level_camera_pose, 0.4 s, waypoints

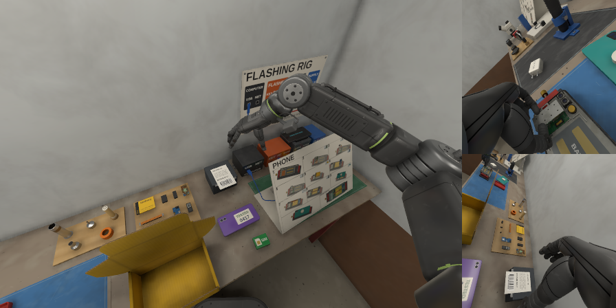R 49 361 377, 0 100 0, -99 0 15, 81, tips 13 -10 103, 18 89 104, 3 90 105, -11 90 102, -24 88 86. L -734 662 -206, 0 100 3, 90 -1 43, 9, tips 14 -23 91, 15 -53 92, 5 -38 54, -8 -35 48, -18 -35 44. Base. Camera 1457, 0 72 69, 100 0 0
R512590344500600500401500515081t500500500i500500500m500500500r500500500l500500500 L316666198500600503590499543009t500500500i500500500m500500500r500500500l500500500 B500500500

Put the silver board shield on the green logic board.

R512590344500600500401500516081 L316667198499600507590498543000t500496498i500504499 B501501499
